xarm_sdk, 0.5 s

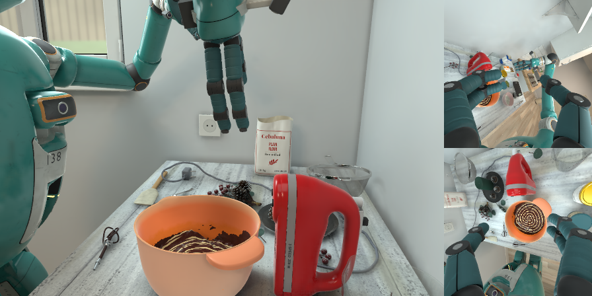R 478 -297 1137, 25 34 -91, -25 -88 -40, 100, tips 0 -59 147, 12 58 148, -12 58 148. L 453 56 1277, 31 -93 -21, -50 -34 79, 62, tips 0 46 145, 12 -32 134, -12 -32 134. Base. Camera 388 -770 1195, 14 95 -27, 99 -15 0
right.set_servo_cartesian([477.9, -297.2, 1137.0, -156.1, -7.7, -19.4])
right.set_gripper_position(677)
right.move_thumb(0.0, -59.3, 147.1)
right.move_index(11.5, 58.3, 147.8)
right.move_middle(-11.5, 58.3, 147.8)
left.set_servo_cartesian([452.9, 56.3, 1277.0, 104.6, -34.8, 10.1])
left.set_gripper_position(415)
left.move_thumb(0.0, 46.2, 145.2)
left.move_index(11.5, -32.4, 134.0)
left.move_middle(-11.5, -32.4, 134.0)
base.move(0.0, 0.0, 0.0)

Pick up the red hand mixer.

right.set_servo_cartesian([563.4, -256.5, 1062.8, -173.4, 1.9, -16.6])
right.set_gripper_position(744)
right.move_thumb(0.0, -64.1, 145.7)
right.move_index(11.5, 63.4, 146.4)
right.move_middle(-11.5, 63.4, 146.4)
left.set_servo_cartesian([448.7, 58.6, 1253.9, 114.5, -12.0, 23.9])
left.set_gripper_position(228)
left.move_thumb(0.0, 27.3, 129.3)
left.move_index(11.5, -23.7, 130.3)
left.move_middle(-11.5, -23.7, 130.3)
base.move(-0.1, 0.3, 0.0)
